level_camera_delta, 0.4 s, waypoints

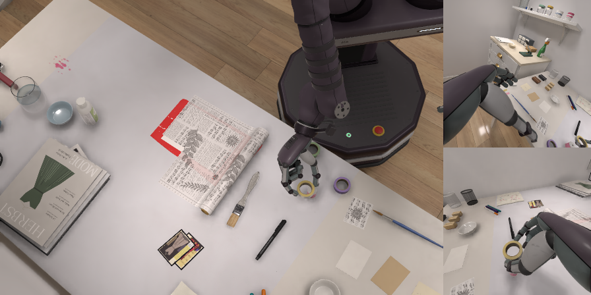R 127 1375 530, 27 75 -60, -91 0 -41, 28, tips 15 10 140, 15 70 141, 7 35 77, -9 32 68, -22 32 61. L 495 1188 599, -69 58 -43, -53 1 85, 114, tips 15 24 137, 21 -109 141, 4 -109 141, -13 -110 136, -28 -111 118. Camera 2209, -6 90 43, 100 7 0

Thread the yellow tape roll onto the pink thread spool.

R524515515500500500497t500502500i500498500m500500499r500500499l500500499 L500500500500500500500
